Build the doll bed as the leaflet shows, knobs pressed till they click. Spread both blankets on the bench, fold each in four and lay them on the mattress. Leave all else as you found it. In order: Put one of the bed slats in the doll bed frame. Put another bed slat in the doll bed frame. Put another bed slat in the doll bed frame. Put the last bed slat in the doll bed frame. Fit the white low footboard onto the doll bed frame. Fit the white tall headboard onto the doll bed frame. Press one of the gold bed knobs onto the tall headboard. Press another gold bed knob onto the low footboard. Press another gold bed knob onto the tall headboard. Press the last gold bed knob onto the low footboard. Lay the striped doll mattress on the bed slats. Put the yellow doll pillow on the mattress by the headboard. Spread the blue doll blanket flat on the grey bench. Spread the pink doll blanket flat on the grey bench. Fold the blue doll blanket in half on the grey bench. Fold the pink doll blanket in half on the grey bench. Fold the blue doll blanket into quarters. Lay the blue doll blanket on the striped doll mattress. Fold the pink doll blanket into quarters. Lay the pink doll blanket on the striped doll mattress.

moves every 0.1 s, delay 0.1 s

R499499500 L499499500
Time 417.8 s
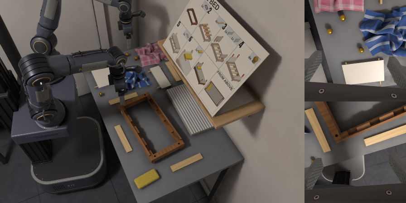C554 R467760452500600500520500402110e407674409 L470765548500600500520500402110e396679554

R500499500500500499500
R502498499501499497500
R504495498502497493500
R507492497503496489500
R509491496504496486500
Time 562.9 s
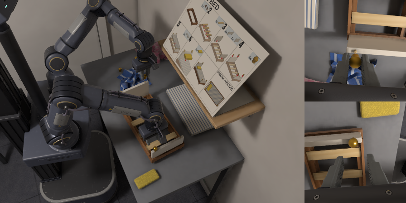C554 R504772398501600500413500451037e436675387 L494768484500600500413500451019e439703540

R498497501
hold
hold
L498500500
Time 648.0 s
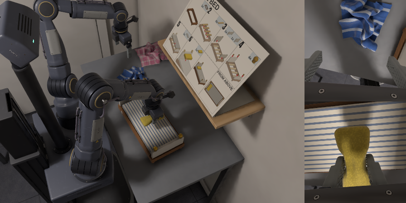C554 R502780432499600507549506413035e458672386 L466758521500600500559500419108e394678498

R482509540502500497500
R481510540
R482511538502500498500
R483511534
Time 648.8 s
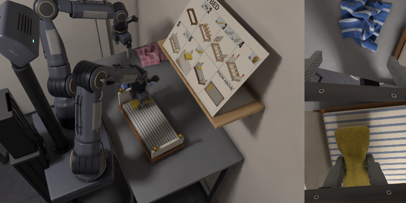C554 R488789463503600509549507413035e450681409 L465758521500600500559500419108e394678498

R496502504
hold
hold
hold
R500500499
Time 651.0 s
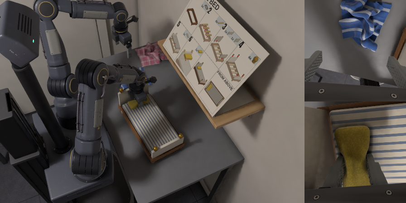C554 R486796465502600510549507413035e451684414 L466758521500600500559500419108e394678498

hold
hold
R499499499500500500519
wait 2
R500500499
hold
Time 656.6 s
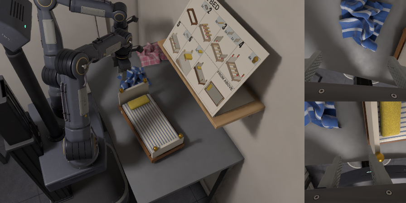C554 R466763482492600496542500409044e433677420 L466758521500600500559500419108e390681520

R509500484 L509499485 B497517500
R509499484 L508499484 B497517500
R509499483 L509499483 B497517500
R509499484 L509500483 B498517501
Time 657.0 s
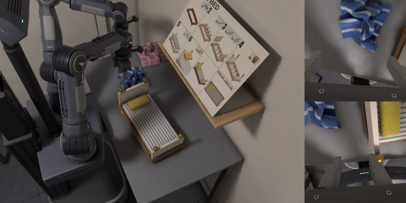C554 R466763481492600496542500409044e432676422 L466758521500600500559500419108e389682526

R510500483500501500500 L510499483 B497518501
R508499484 L509499484 B497518500
R509499483 L509499483 B497518500
R509499482 L509499483 B498518500
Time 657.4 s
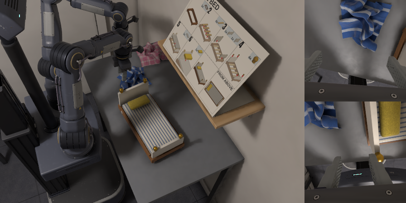C554 R466763482492600496541500409044e429674424 L466758521500600500559500419108e390683533

R510500483 L510499483 B497518500
R510500483 L510499482 B497519500
R509499484 L509500484 B497518500
R509499483 L509499484 B498518500
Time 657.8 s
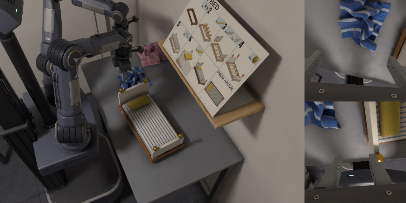C554 R466763481492600496541500409044e427673426 L466758521500600500559500419108e392685540

R509499483e501498492 L510499483e516506503 B497518500
R508500484e501498493 L509499483 B497518501
R508499484e502498493 L508500483 B497518500
R509499484 L508499484 B498518500
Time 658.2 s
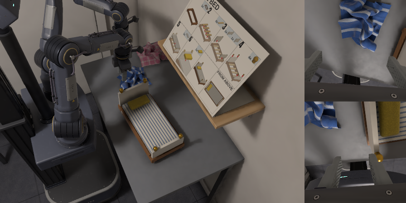C554 R466763482492600496541500409044e424672430 L466758521500600500559500419108e394687549

R509500484 L509500485 B498517500
R508500485 L509499485 B497516501
R508499485 L508499485500501500500 B497516500
R508499484 L508499484 B497516500
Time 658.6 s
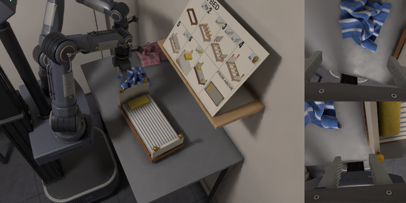C554 R466763482492600496541500409044e422671432 L466758521500600500559500419108e396688553

R508500486 L508500486 B498516500
R508500487 L507500487 B498515500
R507499487 L507499487 B498515500
R506499487 L506499487 B498514500
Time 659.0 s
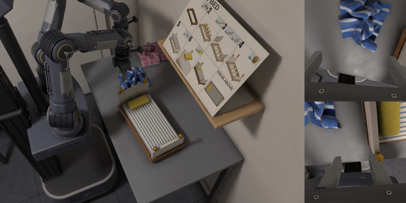C554 R466763481492600496541500409044e420671434 L466758521500600500558500419108e397689557

R506499488 L506499488 B498513500
R506500488 L506499488 B498512500
R506500488 L506500488 B498512500
R505499489 L505499489e511505498 B498511500
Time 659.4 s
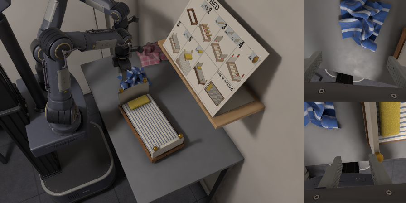C554 R466763481492600496541500409044e418670437 L466758520500600500558500419108e399690560

R505499491 L505499491 B498510500
R504499492 L505499492 B499510501
R504500492 L504500492 B499509501
R503499493 L503500493 B499508500
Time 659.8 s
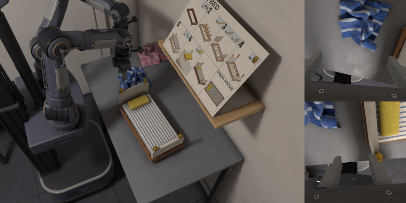C554 R466763481492600496541500409044e417670438 L466758521500600500559500419108e400691563

R503499493 L503500493 B499507500
R503499493 L502499493 B499507500
R503500495 L502499495 B499506500
R502500496 L502499496 B499505500
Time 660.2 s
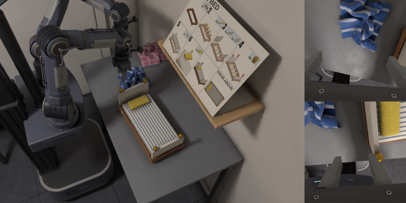C554 R466763481492600496541500409044e416670440 L466758521500600500559500419108e401692564

R501499496 L501499496 B499503500
R500499496 L501499497 B499503500
R500499497 L500499497
hold
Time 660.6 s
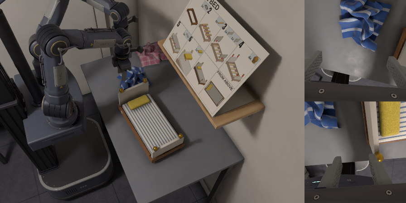C554 R466763481492600496541500409044e415670440 L466758521500600500559500419108e401692564

hold
hold
hold
hold
L499501500500502500500
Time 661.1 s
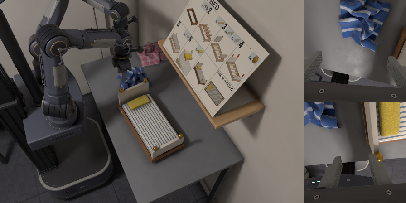C554 R466763481492600496541500409044e415670440 L466758521500600500559500419108e401692564

L498504501500505500493
L497508502500510500500
L496511503500513500486
L496513503500516500500
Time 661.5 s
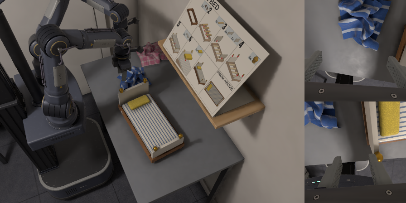C554 R466763481492600496541500409044e415670440 L465761521500600500548500412103e401693565

L496514503500517500485
L495514503500517500500
L495514504500517499494
L496514503500516499500e502509509
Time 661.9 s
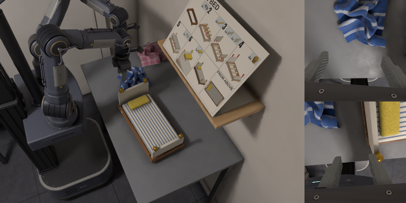C554 R466763481492600496541500409044e415670440 L464767523500600500526500403082e401695568

L496515503500516500493
L496515503500517500500
L496514504500517500493
L495514503500517500500
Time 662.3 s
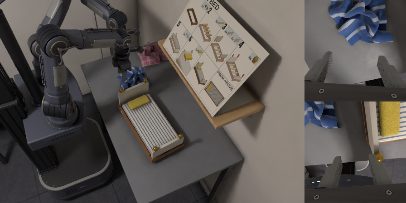C554 R466763481492600496541500409044e415670440 L462773524500600500502500400068e402699572

L496514503500517500493
L496515503500517500500
L496516503500517500494
L496519502500517500500e505513509
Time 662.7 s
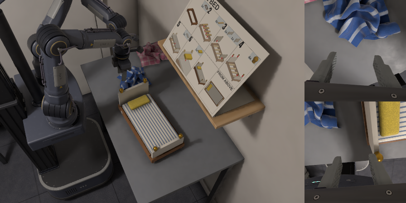C554 R466763481492600496541500409044e415670440 L461780526500600500478500402055e403702574

L496521502500516500494e506515509
L496525502500516500500e507515508
L497527501500517499494e507515507
L497527501500517499500e508516506
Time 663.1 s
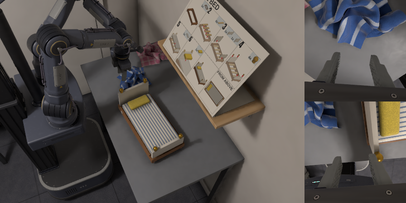C554 R466763481492600496541500409044e415670440 L460788526500600500458500409043e404707577

L497527501500516500495e508517506
L496527501501516500500e508517505
L497525500500515500500
L497519500500512500500
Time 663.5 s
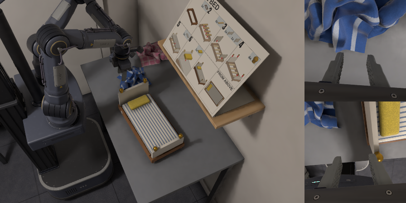C554 R466763481492600496541500409044e415670440 L459800527500600500438500421038e407713580

L498512500500508500500
hold
L499501500500501500497
L500499500500500499497
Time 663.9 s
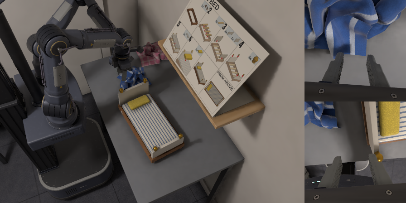C554 R466763481492600496541500409044e415670440 L458804527500600500431500428038e409717580

L500499500500500499497
hold
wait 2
L499502499500499500500
L500505499
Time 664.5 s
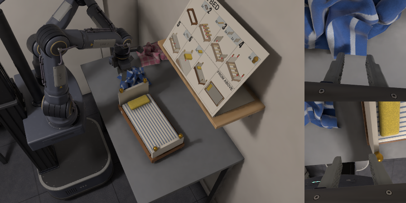C554 R466763481492600496541500409044e415670440 L458805527501600500431500427035e409717581

L501510500500499500500
L502514500500498500500
L502516500
L502515499500498500500
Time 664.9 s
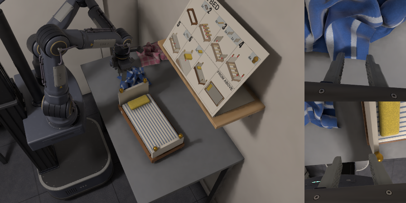C554 R466763481492600496541500409044e415670440 L459810527500600500433500426035e411719580

L501512500
L500509500
L500507500
L500505500
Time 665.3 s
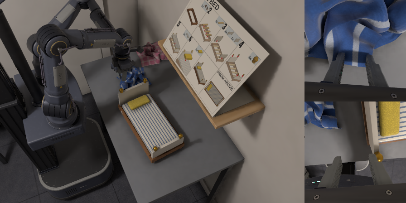C554 R466763481492600496541500409044e415670440 L460814527500600500434500425035e413722580

L499503500
L499503500e501505502
Le502506501
hold
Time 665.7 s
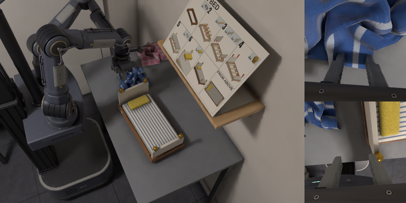C554 R466763481492600496541500409044e415670440 L460815527501600500434501425035e413722580

hold
L499502499
L499501499500500501495
hold
hold
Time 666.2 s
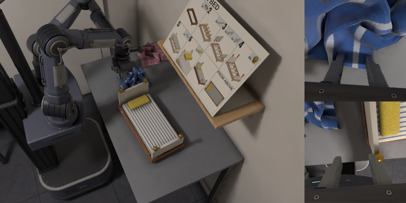C554 R466763481492600496541500409044e415670440 L460815527500600501434501425035e413722580

hold
hold
hold
L498501500499500500496
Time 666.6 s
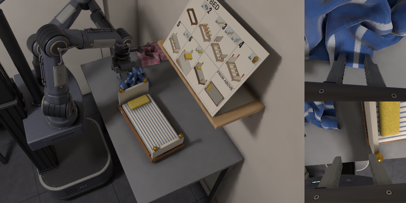C554 R466763481492600496541500409044e415670440 L460815527500600501434501425030e413722580

hold
hold
hold
L498501499500500501496
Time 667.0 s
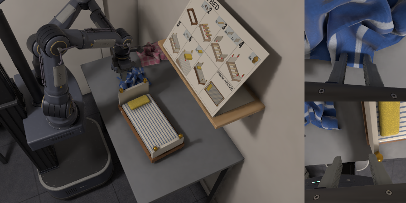C554 R466763481492600496541500409044e415670440 L460815527501600500434501425026e413722580

hold
hold
hold
L499501500500500500495
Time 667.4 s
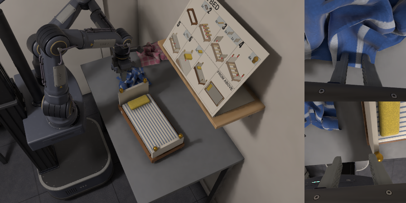C554 R466763481492600496541500409044e415670440 L460815527500600500434501425022e413722580

hold
hold
hold
L498501499499500500496
hold
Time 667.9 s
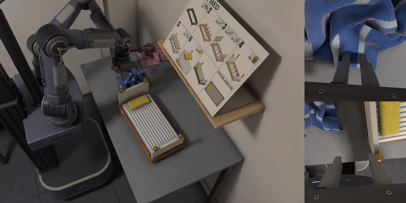C554 R466763481492600496541500409044e415670440 L460815527501600501434501425013e413722580

hold
L499501499500500501500
L499501499500500501497
hold
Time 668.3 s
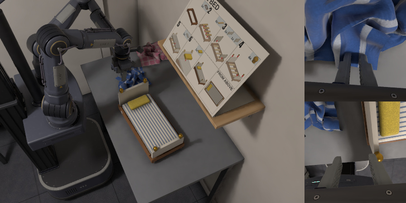C554 R466763481492600496541500409044e415670440 L460815527501600500434501425010e413722580

hold
L498501500500500500490
hold
hold
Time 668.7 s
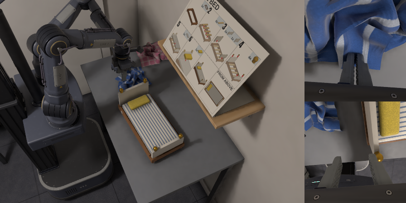C554 R466763481492600496541500409044e415670440 L460815527501600500434501425000e413722580

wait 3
L498499499
L498497499500500500510
L497495498500500500507
L496494496500500500519
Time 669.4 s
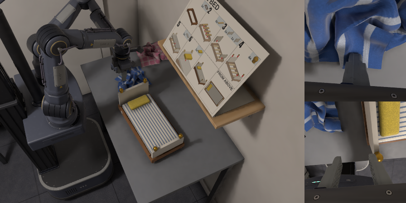C554 R466763481492600496541500409044e415670440 L460814527501600500434501425000e413722580

L494495493
L492497492500500500521
L492500491
L493501492
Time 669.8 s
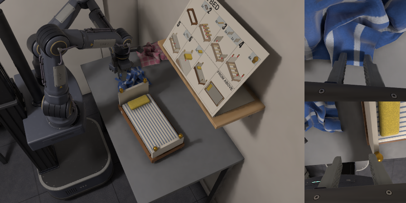C554 R466763481492600496541500409044e415670440 L457813525501600500434501425031e413720579

L494503493
L496504496
L497505498
L498504499
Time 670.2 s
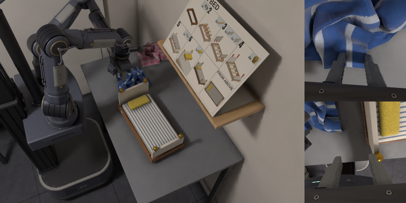C554 R466763481492600496541500409044e415670440 L455815522501600500434501425031e414720578

L499503499
hold
L499502500
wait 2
L499502500500501500494
hold
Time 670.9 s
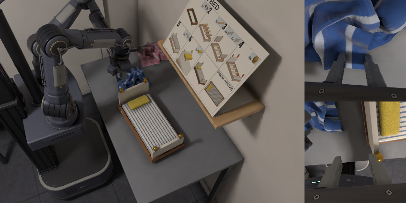C554 R466763481492600496541500409044e415670440 L455815522501600501434501425031e414720578

L499502500500500500500
hold
hold
hold
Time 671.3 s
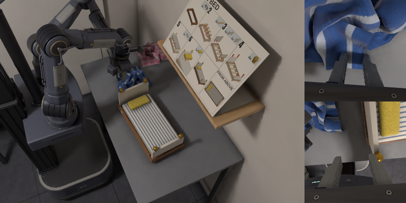C554 R466763481492600496541500409044e415670440 L456815522501600501434502425025e414720578

L499502499500500500497
Le501506502
hold
hold
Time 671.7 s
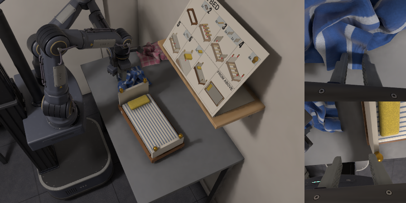C554 R466763481492600496541500409044e415670440 L456815522501600501434502425023e414721578

L499502500499500501495
hold
hold
L498502499500500500500
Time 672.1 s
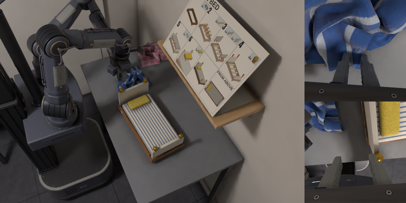C554 R466763481492600496541500409044e415670440 L456815522501600501434501425018e414722579

L498502499500500500496
hold
L499502500
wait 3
L499502500500500500493
L499502500500500500493
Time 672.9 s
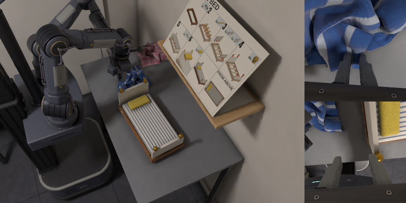C554 R466763481492600496541500409044e415670440 L456815522501600501434501425014e414721578

L499502500500500500493
L499502500499500500495
L498502499
hold
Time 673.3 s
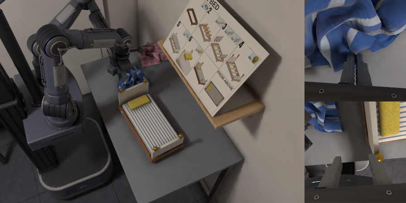C554 R466763481492600496541500409044e415670440 L456815522501600501434501425002e414721579

hold
L499502499500500501500
hold
hold
hold
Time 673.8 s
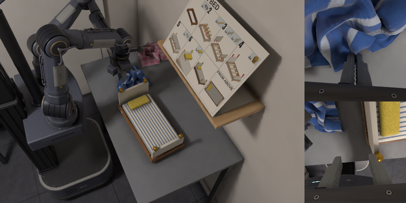C554 R466763481492600496541500409044e415670440 L456815522501600501434501425002e414721579

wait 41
R499501501500502500500
R499504502500505499500 L498501500
R498507504500510499500 L498499500
R497510506500514498500 L499497499
R497512508500517498500 L499495499
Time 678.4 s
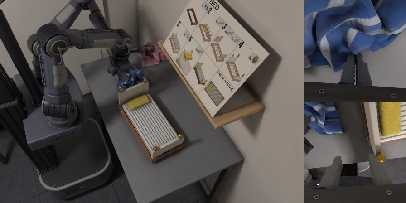C554 R466765482492600497532500405044e415670442 L455815522501600501434501425002e414721579

R497513509500518498497 L500494500
R498512509500518498500 L499495500
R497513509500518498500 L499495501
R497513508500518498500 L498495501500501500500
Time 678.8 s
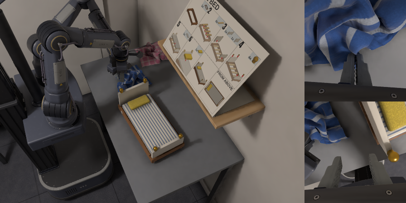C554 R465770486494600498511499401044e414671447 L455813522501600501434501425002e413720579

R497513508500518498500 L497495502500502500500
R498513509500518498500 L497495503500503500500
R498513509500518498500 L496496505500503500500
R498513508501518498500 L496496507500503500500
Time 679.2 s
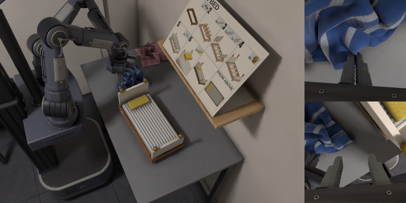C554 R464776490497600499482499402041e412673456 L455811524501600500431501427002e411719580

R497513508501518498497 L495497507500504500500
R498515507500518498500e495507522 L495497507500504500500
R499517506500518499500e496509524 L494497508500504500500
R499519504500518499500e499509522 L494497509500505500500
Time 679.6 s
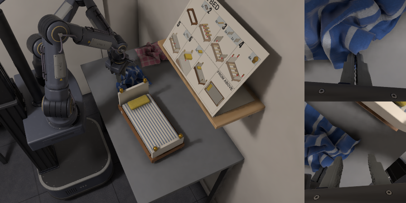C554 R464781493499600500460500408041e411675461 L453810526501600500428501431002e409718581

R499520503500518499495 L494497508500505500500
R499521502500517500500 L495497508500505500500
R499522502500518500500 L494497508500505500500
R499521502500518500500 L494497508500504500500
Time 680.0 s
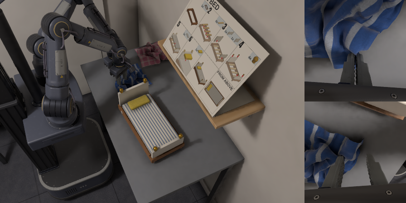C554 R464791495500600499435499424036e411680472 L451809531501600500423500436002e404716584

R499521502501518500497 L494497508500504500500
R500520501501517500500 L495497507500505500500
R500519501500516500500 L495498507500505500500e493502505
R499515501500512500500 L496498505e494502505
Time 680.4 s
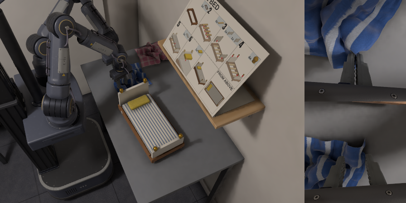C554 R464799496500600500420500440033e413683477 L449808534500600500419500441002e401716586

R499510501500508499500 L497498504500502500500
hold
hold
hold
